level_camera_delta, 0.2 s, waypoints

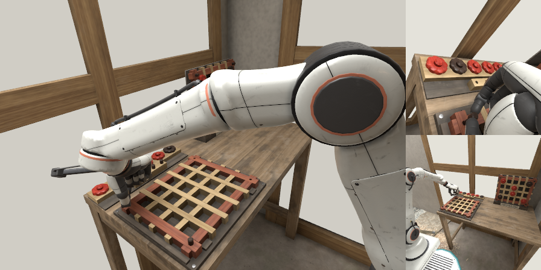R -248 466 551, -1 100 7, -11 -7 99, 0, tips 24 51 154, 26 81 157, 9 64 89, -14 61 80, -31 59 72. Base. Camera 524, -2 44 90, 100 6 0

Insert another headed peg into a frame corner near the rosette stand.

R500501500500500500499t501504499i501496498m500500500r500500500l501500500
